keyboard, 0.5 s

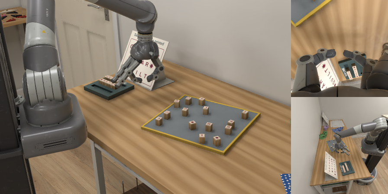R -40 664 1522, -7 100 -2, -92 -7 -38, 20, tips 0 -22 158, 30 124 157, 0 21 160, -30 122 159. Base. Camera 748, -2 44 90, 100 5 0

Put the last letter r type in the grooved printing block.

> d97 s107 e18 l1
